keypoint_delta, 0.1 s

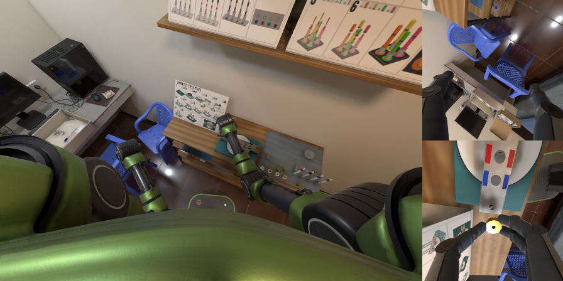R 67 846 480, -9 100 -3, -17 -4 -99, 19, tips 0 -18 145, 12 17 146, -12 18 147. L -435 766 268, -35 82 45, -12 44 -89, 126, tips 0 75 145, 12 -74 147, -12 -74 147. Base. Camera 989, 0 90 44, 100 0 0

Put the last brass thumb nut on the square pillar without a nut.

R514506495496499488501501519t500507498i500497499m500491497 L500500500i500500500m500500500 B500500500
